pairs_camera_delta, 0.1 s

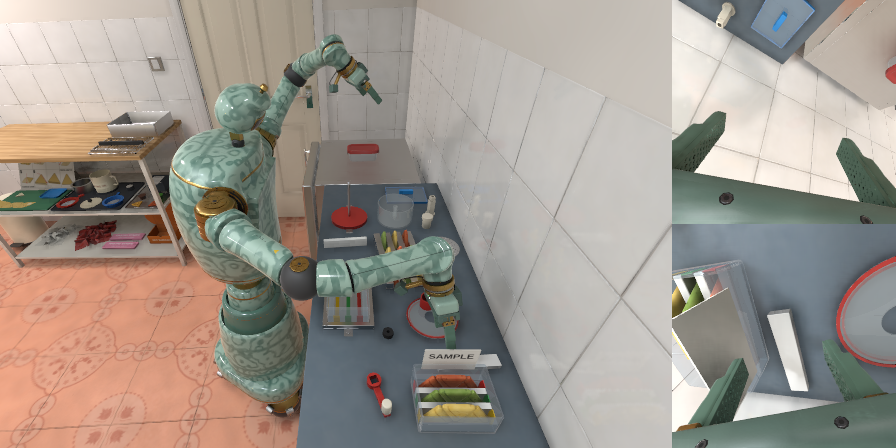R 258 259 800, 21 92 33, -2 -33 94, 74. L 123 -459 1209, 63 45 63, -38 -53 76, 110. Base. Camera 790, -4 -80 -59

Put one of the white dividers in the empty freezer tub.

R: position x=+7 y=+18 z=+9 rotation rx=+6.7 ry=+1.8 rz=-0.1 | L: position x=+0 y=+0 z=+0 | base forward=+0 left=+0 turn_left=+0.0
